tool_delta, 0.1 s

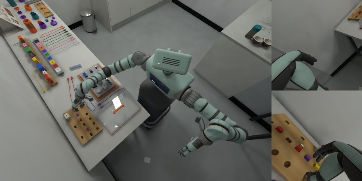R -365 917 294, 1 100 0, -75 1 -66, 36, tips 13 15 104, 20 64 105, 5 63 105. L 313 713 26, 0 100 0, 72 0 69, 81, tips 13 10 103, 18 -89 104, 3 -90 105. Base. Camera 1019, 5 90 44, 100 -6 0

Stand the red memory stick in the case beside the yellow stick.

R538539511499500500501t500501500i500500500m500500500 L500500500 B500500500
